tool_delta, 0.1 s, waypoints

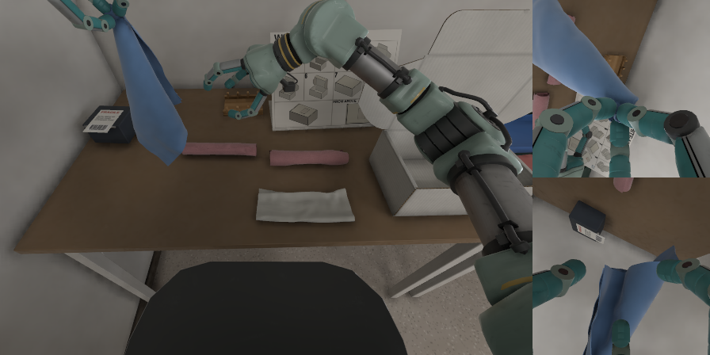R -91 279 472, -80 58 14, -16 1 -99, 70, tips 0 -43 147, 37 21 146, -37 21 146. L -242 109 422, -1 74 67, -77 -43 47, 5, tips 0 4 144, 11 -7 147, -11 -8 148. Base. Head 0 50. Camera 533, 0 77 64, 100 0 0

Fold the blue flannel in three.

R478485526504486504499t500500500i500500500m500500500 L500501500500500500495t500497498i499501499m501503499 B500500500 E501500
